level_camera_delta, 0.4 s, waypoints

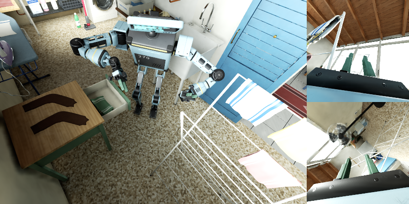R -113 778 654, 40 29 -87, 35 82 44, 42. L 353 781 642, 3 -81 -59, -97 -17 18, 29. Base. Camera 1806, 8 81 59, 100 -10 0

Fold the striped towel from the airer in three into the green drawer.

R494494490545482487503 L580496491500457482500 B500500500
